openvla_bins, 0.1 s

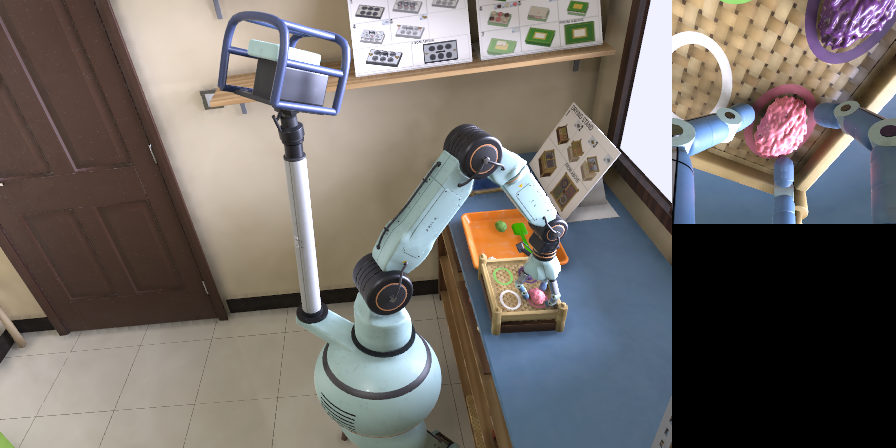R 584 203 1477, 14 80 59, 99 -7 -15, 54, tips 0 -35 146, 30 18 146, -31 17 146. Base. Camera 1181, -14 -80 -58

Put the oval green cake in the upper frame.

128 125 126 128 128 128 97 128 128 128 128 128 128 128 128 128 128 128 128
